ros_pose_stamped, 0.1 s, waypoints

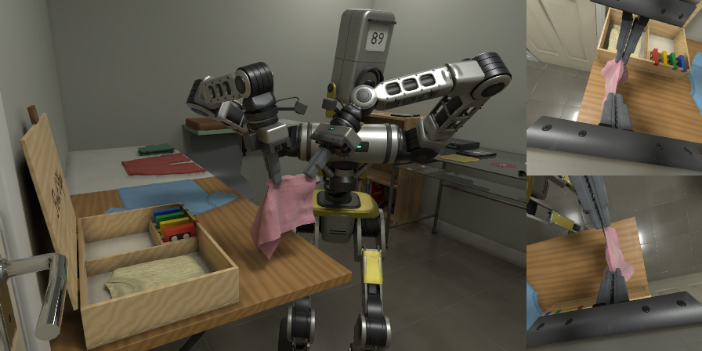R 443 -186 219, -14 20 -97, 81 58 0, 2. L 390 -110 220, 39 -54 -74, -81 -58 -1, 2. Base. Camera 1157 -111 423, -95 -13 -27, -14 99 1
right_pose: {position: {x: 0.4430, y: -0.1856, z: 0.2189}, orientation: {x: -0.454, y: -0.882, z: -0.055, w: 0.110}}
right_gripper: {position: 0.0023}
left_pose: {position: {x: 0.3897, y: -0.1097, z: 0.2199}, orientation: {x: 0.830, y: -0.427, z: 0.321, w: 0.162}}
left_gripper: {position: 0.0018}
base: {forward: 0.0000, left: 0.0000, turn_left: 0.000}

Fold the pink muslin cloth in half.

right_pose: {position: {x: 0.4479, y: -0.1853, z: 0.2230}, orientation: {x: -0.454, y: -0.883, z: -0.055, w: 0.108}}
right_gripper: {position: 0.0041}
left_pose: {position: {x: 0.3942, y: -0.1096, z: 0.2244}, orientation: {x: 0.830, y: -0.426, z: 0.321, w: 0.162}}
left_gripper: {position: 0.0000}
base: {forward: 0.0001, left: 0.0000, turn_left: 0.001}
